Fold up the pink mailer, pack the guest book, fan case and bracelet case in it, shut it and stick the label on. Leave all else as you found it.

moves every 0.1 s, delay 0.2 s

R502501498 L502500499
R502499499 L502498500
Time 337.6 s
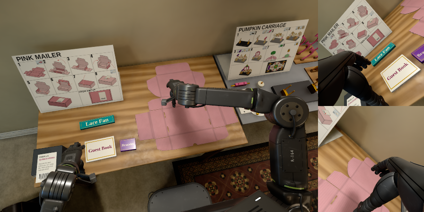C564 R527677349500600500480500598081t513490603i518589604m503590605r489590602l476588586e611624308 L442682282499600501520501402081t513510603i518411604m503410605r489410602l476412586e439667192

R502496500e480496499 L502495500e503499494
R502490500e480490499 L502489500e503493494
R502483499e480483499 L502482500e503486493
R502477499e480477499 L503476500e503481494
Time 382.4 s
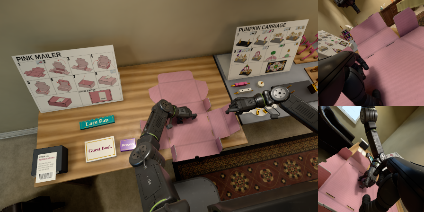C564 R597691334462592494408462488029t513511590i513569591m505537563r492533555l482533550e679648284 L554727338532594489408528473031t513491591i513431591m506463563r491467555l482467550e507658278

R485509482500513483500
R488508482500515485500 Lt496505499
R490508481499518488500
R492508481498520491500
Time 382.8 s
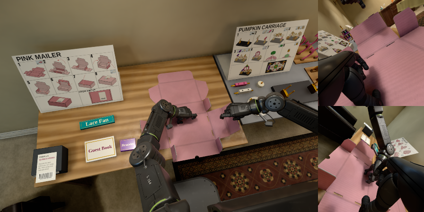C564 R592693328481598499402481500031t512510591i513569591m505537563r492533555l482533550e682644285 L554727338532594489408528473031t513491591i513431591m506463563r491467555l482467550e507658278

R493508480498522493500
R494508480498522493500
R495507480498522493500
R497506485498518495500
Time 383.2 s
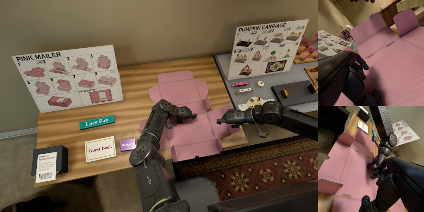C564 R590695322493600500402493520031t512510591i513569591m505537563r492533555l482533550e683644283 L554727338532594489408528473032t513491591i513431591m506463563r491467555l482467550e507658278

Lt496505499
hold
Lt496506499
hold
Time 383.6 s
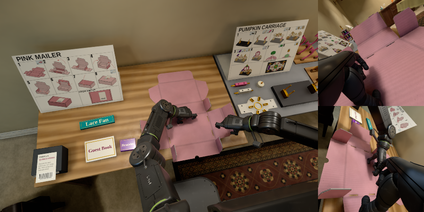C564 R588696316499600500408499540031t512510591i513569591m505537563r492533555l482533550e683647280 L554727338532594489408528473031t513491591i513431591m506463563r491467555l482467550e507658278

hold
hold
hold
R501504502 Lt496506498
Lt496507498
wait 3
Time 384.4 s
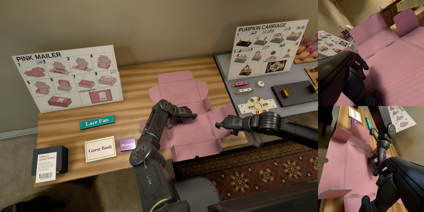C564 R588696316500600500409500541031t512510591i513569591m505537563r492533555l482533550e682648279 L554727338532594489408528473032t513491591i513431591m506463563r491467555l482467550e507658278

Rt501498502i500503502m500500502
Rt501490507i500514504m499503512r500500505l500500502
Rt501478508i502525503m498527531r498513530l500502518
Rt500469502i504532498m498555531r497546541l496523536
Rt499470491i505526495m499566514r496569527l492558527
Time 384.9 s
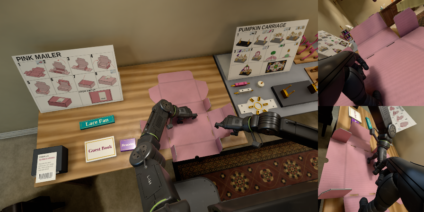C564 R588696316500600500409500541042t513503596i513578595m505538571r492533559l482532552e682648279 L554727338532594489408528473033t513492591i513431591m506463563r491467555l482467550e507658279

Ri503515495m500545498r499563502l490566503 Lt496507498
Rm500521494r501534490l495548483 Lt496507499
Rm500509496r502514492l501518487
Rt500499499i500498501m500501500r501501500l503503497
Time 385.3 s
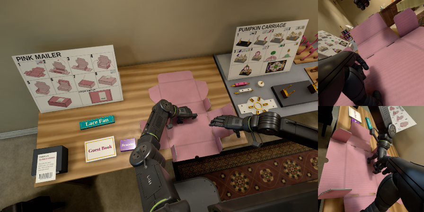C564 R588696316500600500409500541081t513472593i517609591m503604594r488603593l473593581e682648279 L554727338532594489408528473033t513492591i513431591m506463563r491467555l482467550e507658279

R498504498501504501500t500507506i500492506m500493505r500493506l503492508
R493506492504509503500t500512509i500488509m500488509r500489509l502491509
R489508487506514506500t500511508i500488508m500489508r500489508l501490509
R487509484507517507500t500507505i500488508m500488507r500488507l500490507
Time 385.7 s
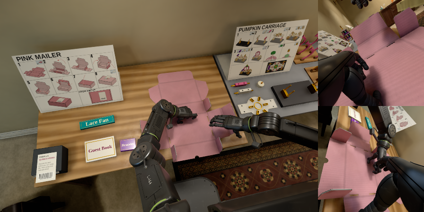C564 R588697315499600500409499542081t512473593i517605594m503604596r489604593l476598578e682648279 L554727339532594489408528473033t513492592i513431591m506463563r491467555l482467550e507658279

R486509484507518508500t500504502i500489506m500488505r500487505l500490506
R486509484507519508500t500504502i500488505m500488503r500488503l500490505
R486509484508519508500t500506503i500487502m500490501r500490501l500494503
R486509484508519508500t500507504m500489500r500489500
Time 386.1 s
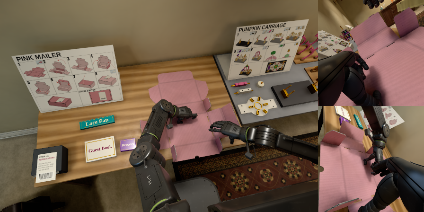C564 R583699310492599508419489557081t512483600i517590604m503589605r490589602l476585587e681654271 L554727338532594489408528473033t513492592i513431591m506463563r491467555l482467550e507658279

R486509484508518508500t500507503m500495500r500495500l500498501
R486510484508518508500t500511502i501495500m500495500r500495500l501496502
R488511485508518507500t500511501m500497500r500497500e458527448
R489512486508519507500t500507500m500497500
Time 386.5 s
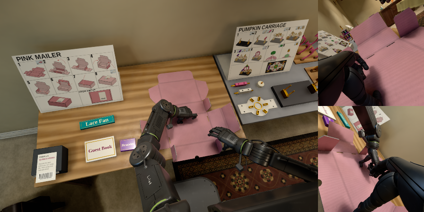C564 R578701305486597518434477571075t512491604i517579605m503578605r490578602l476580590e675663256 L554727338532594489408528473032t513492592i513431591m506463563r491467555l482467550e507658279

R491514487508517507500t500504500i500499500
R492517487510515508500t500501500i500499500 Lt497507499
R495520487513511508500t500507500i500496500m500498500
R497523488516507509500t500503500i499500500m500499500
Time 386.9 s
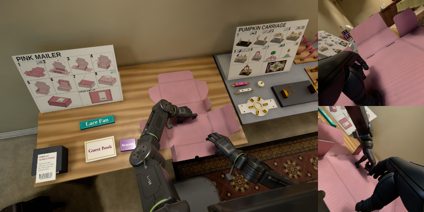C564 R574704300483594530451466580062t512501604i518575605m503575605r490575602l477577591e667668239 L554727338532594489408528474032t513492592i513431591m506463563r491467555l482467550e507658279

R500527488518504509500i500501500m500501500e464497452
R502531487519502508500m500501500e470498465 Lt497508499
R503534487518501508500e482503489
R503534487518500508500e492509512
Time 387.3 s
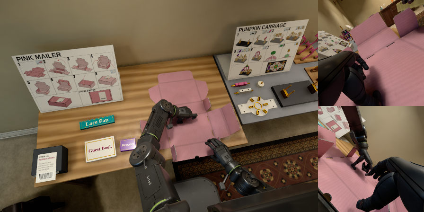C564 R573710297477585547463448577057t512504605i518574605m503575605r490575602l477577591e659668222 L554727338532594489408528474032t513492592i513431591m506463563r491467555l482467550e507658279

R502530492515500507500
R502525496510499505500 Lt498508499
R501519501
R500515503
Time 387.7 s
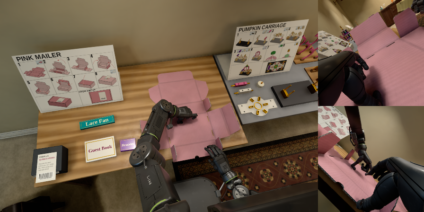C564 R574719293471573562469432566058t513504605i518574605m503575605r490575602l477577591e658669223 L554727338532594489408528474033t513492592i513431591m506463563r491467555l482467550e507658279

R500512505
R500510506
R500507508
R500506510
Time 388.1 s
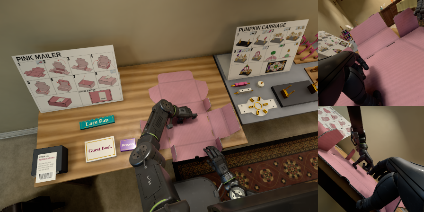C564 R574723294469571564469429564058t513504605i518574605m503575605r490575602l477577591e657670227 L554727338532594489408528474033t513492592i513431591m506463563r491467555l482467550e507658279

R499504515
R498503520
R497494521497500499500
R497482519492498497500
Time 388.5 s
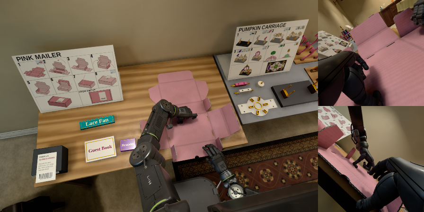C564 R573724297469571563469429564058t513504605i518574605m503575605r490575602l477577591e656671229 L554727338532594489408528474033t513492592i513431591m506463563r491467555l482467550e507658279

R496473517489497495500
R497470518488496495500e467497462
R497473522489496494500t499506500e473502481
R496479525487495494500t499509500e492508515
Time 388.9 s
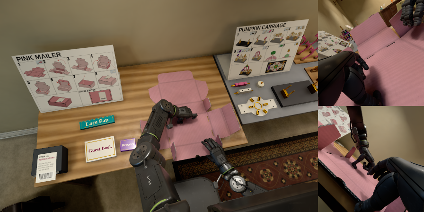C564 R572719302471577557465437569064t513498604i518574605m503575605r490575602l477577591e655671227 L554727338532594489408528474033t513492592i513431591m506463563r491467555l482467550e507658279

R494487525484494492500t498510500 Lt499508499
R493495524481492490500t498509500
R493501523479491488500t498509501
R493503523478491487500t498509501 Lt499508499
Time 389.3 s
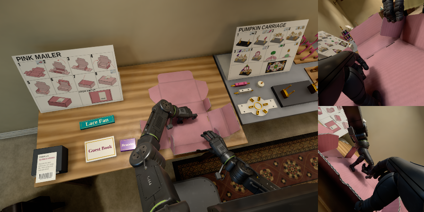C564 R570712308475586544459449576061t514501604i518574605m503575605r490575602l477577591e653672226 L554727338532594489408528474032t512492592i513431591m506463563r491467555l482467550e507658279

R494506521478492487500
R495508518479493487500t497510500
R496511515480494487500
R497512511480495486500
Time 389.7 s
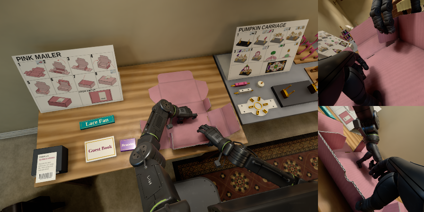C564 R568712313483595525448470580060t513502604i518575605m503575605r490575602l477577591e658674249 L554727339532594489408528474033t513492592i513431591m506463563r491467555l482467550e507658279

R498513508480495486500t498509500
R498513505480496486500 Lt499508499
R499514503481496486500
R499514502481496486500
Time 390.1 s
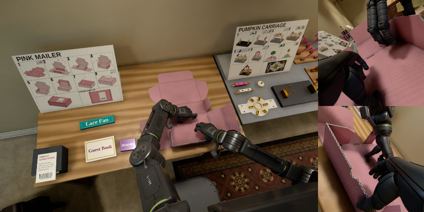C564 R567716315499600501440499580057t512505604i518575605m503575605r490575602l477577591e653674262 L554727339532594489408528474033t513492592i513431591m506463563r491467555l482467550e507658279

R500515501481496486500
R498515499481495486500t499504501e470492543
R500517499484496488500e480484551
R501519500488498491500t500502501e486482548
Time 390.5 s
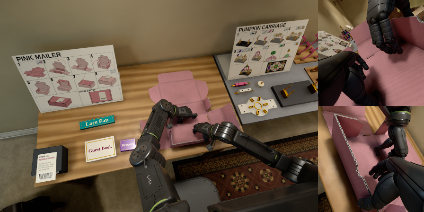C564 R567719315514597482439523576054t512508604i518575605m503575605r490575602l477577591e646674270 L554727339532594489408528474033t513492592i513431591m506463563r491467555l482467550e507658279

R504518502493499494500e488487534 L498501497e485500495
R504514502t500502500e487493519 L495481498500501499500t498508499
R504511501498500498500t500502500 L491463499500501500500
L487449500501501501500t500501499
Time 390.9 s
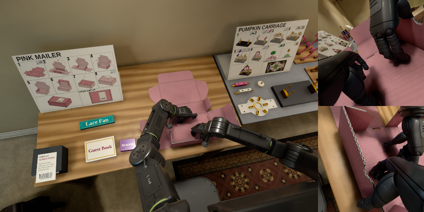C564 R566722314524593471439537570056t512505605i518574605m503574605r490575602l477577591e644669283 L554726338532594489408528474033t513492592i513431591m506463563r491467555l482467550e507658279

R505510500 L481452496502501502500t501494499
Ri499503501 L474460493503500501500t501492499
Ri499504501m500503501 L463469490505500500500
L452477486506500498500
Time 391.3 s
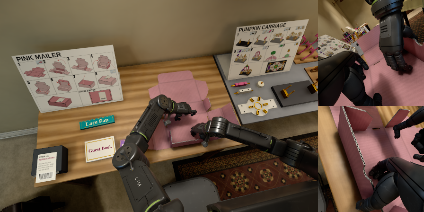C564 R566723314523593472439537570057t513503604i518572605m503573605r490575602l477577591e645668285 L550714338530595490407527475037t512496591i513431591m506463563r491467555l482467550e494654276

Rt499506500i499505500 L444481484507500498500
Ri499506500m500503500 L439484482507501498500
Rt499506500 L437486481508501499500e455485460
Ri499507499m500504500 L437489480508501499500e459483459
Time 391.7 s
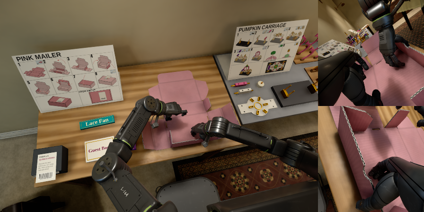C564 R566723314523593472439536570056t513504604i518572606m503573605r490575602l477577591e645668285 L534704334531595497407530477031t513491591i513431591m506463563r491467555l482467550e481651268

L438495477507500497500
Ri500508500 L440504474505500494500
Rt498503501i500508500m500504501 L443512471503500491500
L448518471502500490500
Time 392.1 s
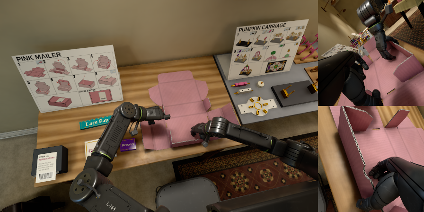C564 R566723314523593472439536570055t513505604i518572605m503574605r490575602l477577591e645668285 L514701327533594506408533480031t513490591i513431591m506463563r491467555l482467550e469647256

Ri499509499 L460517475501500491500
L476512485
Ri499509499 L490507493
Ri499510499
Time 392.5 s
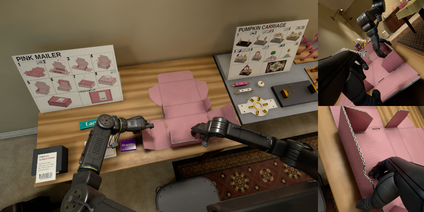C564 R566723314523593472439536570057t512504605i518573606m503575605r490575602l477577591e645668285 L498705317543590509412543481031t513490591i513431591m506463563r491467555l482467550e465646246

L501502500
hold
Rt499504500i499511499 L502503501
L504512502500500501500
Rt499504500 L507521502500500502500
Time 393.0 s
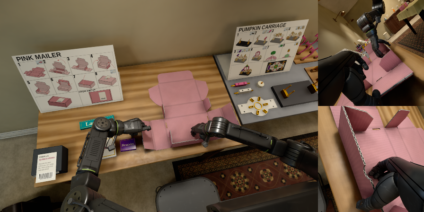C564 R566722314523593472439537570057t512504605i518573605m503575605r490575602l477577591e645668285 L497706316544589509413545481031t513490591i513431591m506463563r491467555l482467550e465647245

Ri500512498 L511526502500500503500
L514525503
L519523503e510508508
Rt499503500i499513499m500503502 L523519504
